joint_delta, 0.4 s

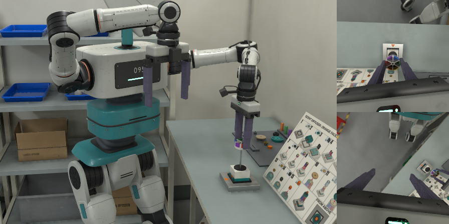R joints 133 22 -104 85 -51 97 -120, 431 -93 1166, 0 0 -100, 0 100 0, 128. L joints 105 50 -104 103 99 -85 122, 458 240 947, 0 0 -100, -94 34 0, 50. Torso joints 353. Base. Camera 1350 -830 1514, -74 60 -31, 62 78 1

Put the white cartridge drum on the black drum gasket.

R500500500499500500500500 L485500496501487513502489 B500500500
